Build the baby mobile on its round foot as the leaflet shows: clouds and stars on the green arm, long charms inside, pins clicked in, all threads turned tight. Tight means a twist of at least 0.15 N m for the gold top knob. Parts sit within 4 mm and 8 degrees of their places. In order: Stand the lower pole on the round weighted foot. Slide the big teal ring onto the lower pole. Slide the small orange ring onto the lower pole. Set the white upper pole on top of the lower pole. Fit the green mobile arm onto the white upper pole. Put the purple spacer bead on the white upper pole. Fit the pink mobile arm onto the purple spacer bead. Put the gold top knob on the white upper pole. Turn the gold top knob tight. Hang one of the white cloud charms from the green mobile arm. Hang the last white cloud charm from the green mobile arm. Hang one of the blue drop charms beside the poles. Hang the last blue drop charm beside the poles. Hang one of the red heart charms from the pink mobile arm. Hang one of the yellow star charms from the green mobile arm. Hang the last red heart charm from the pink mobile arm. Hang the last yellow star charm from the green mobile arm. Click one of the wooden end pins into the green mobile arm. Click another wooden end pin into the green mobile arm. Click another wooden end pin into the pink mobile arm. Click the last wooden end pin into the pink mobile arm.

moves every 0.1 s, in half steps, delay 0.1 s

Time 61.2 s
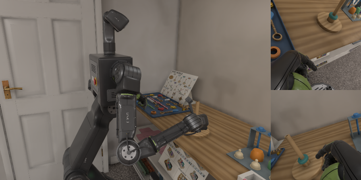C515 R578601472484549585598496521047t515504625i516589626m506543574r490540566l479539560e493602402 L510616566483561423405469496035t515488625i515419626m506457574r490460566l479461559e417584600

L582502582522528470500t500501500i500498500m500500501l500500501
L582514582521526470500m500500501
L574526574519522471500r500500501
L564538565516518474500
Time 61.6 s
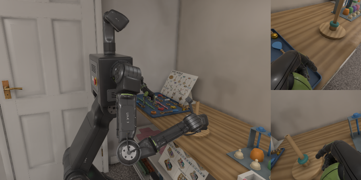C515 R578601472484549585598496521047t515504625i516589626m506543574r490540566l479539560e493602402 L528618585484577438401490513034t515487625i515419626m506457574r490460566l479461560e437587605

L544550547512512482500
L520558522
L503548503
L497522497502500499500
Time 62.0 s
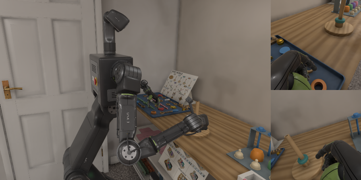C515 R578601472484549585598496521047t515504625i516589626m506543574r490540566l479539560e493602402 L537629593487582444402499520036t515488625i515417626m506457574r490460566l479461560e449590603

hold
hold
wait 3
L499496498
hold
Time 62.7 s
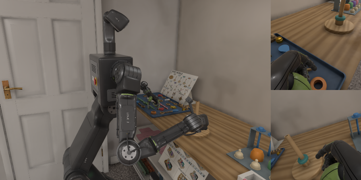C515 R578601472484549585598496521047t515504625i516589626m506543574r490540566l479539560e493602402 L536631593488582444402499520036t515488625i515417626m506457574r490460566l479461560e449591603

hold
L497498499
hold
L497502499
L500516500
L500532500
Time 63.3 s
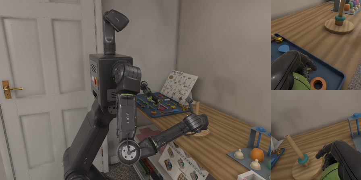C515 R578601472484549585598496521047t515504625i516589626m506543574r490540566l479539560e493602402 L536631593488582444402499520036t515488625i515417626m506457574r490460566l479461560e449591603

L500536500
L498532501
L498518501
hold
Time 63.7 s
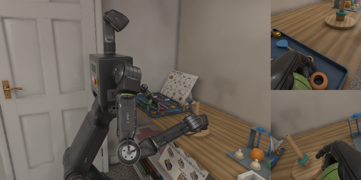C515 R578601472484549585598496521047t515504625i516589626m506543574r490540566l479539560e493602402 L536638593487582444402499520036t515488625i515417626m506457574r490460566l479461560e450593601

L499500498
hold
Lt501491500i505506500
Lt502483499i506515499
hold
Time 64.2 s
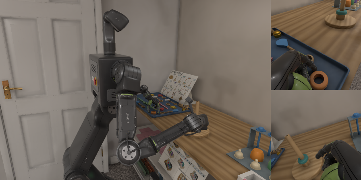C515 R578601472484549585598496521047t515504625i516589626m506543574r490540566l479539560e493602402 L537639593488582444402499520035t516487625i517419626m506457574r490460566l479461560e450593600

L499498498499500498500
Li500507499
hold
hold
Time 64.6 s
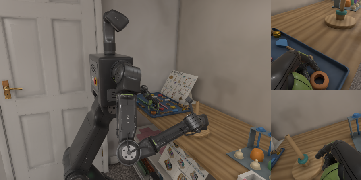C515 R578601472484549585598496521047t515504625i516589626m506543574r490540566l479539560e493602402 L537639593488582444402500521023t517479625i522426626m506457574r490460566l479461560e450593600

hold
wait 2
L497468499
L500434496
L514410482
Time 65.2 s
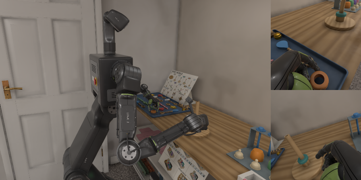C515 R578601472484549585598496521047t515504625i516589626m506543574r490540566l479539560e493602402 L537634593488582444402500520023t517479625i522426626m506457574r490460566l479461560e450593601

L530400460500498500500
L547402439500496500500
L556410424500496500500
L562416418500496500500
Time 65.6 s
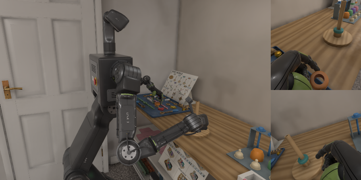C515 R578601472484549585598496521047t515504625i516589626m506543574r490540566l479539560e493602402 L545614583489582444402499518023t517479625i522426626m506457574r490460566l479461560e453589604

L566420416502496499500
L568422415501494497500
L568426415501494497500
L569430413500494500500
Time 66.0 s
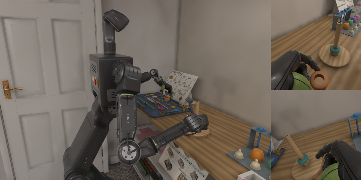C515 R578601472484549585598496521047t515504625i516589626m506543574r490540566l479539560e493602402 L560598565492583445401500515023t517479625i522426626m506457574r490460566l479461560e468588602

L571432412500494500500
L574436409499494498500
L574444409499492498500
L576450408499492498500
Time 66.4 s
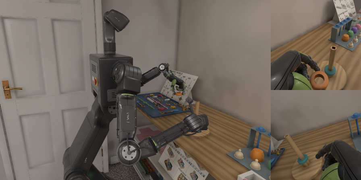C515 R578601472484549585598496521047t515504625i516589626m506543574r490540566l479539560e493602402 L576584545494583445401500510023t517479625i522426626m506457574r490460566l479461560e489583594

L578458407499494498500e585458443
L578476409498494501500e575452445
L571496418498494501500
L545522450
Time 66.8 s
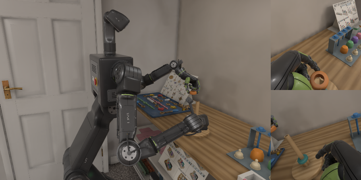C515 R578601472484549586598496521047t515504625i516589626m506543574r490540566l479539560e493602402 L594577525496583444400499506023t517479625i522426626m506457574r490460566l479461560e508574582

L516542481499496498500
L500534500
hold
hold
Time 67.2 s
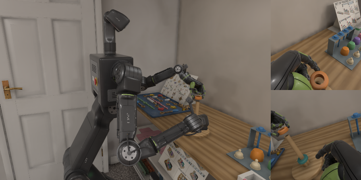C515 R578601472484549586598496521047t515504625i516589626m506543574r490540566l479539560e493602402 L598583520497582443400499504023t517479625i522426626m506457574r490460566l479461560e511575576

L498498501
L498500501
L499510503501500502500
L500518506502500506500
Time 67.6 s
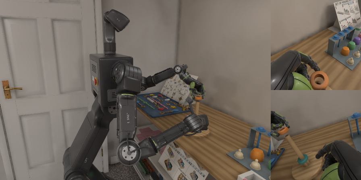C515 R578601472484549586598496521047t515504625i516589626m506543574r490540566l479539560e493602402 L598584520497582444400499504023t517479625i522426626m506457574r490460566l479461560e510575576

L500520504502500506500
L497516503
L496514501
L496510501
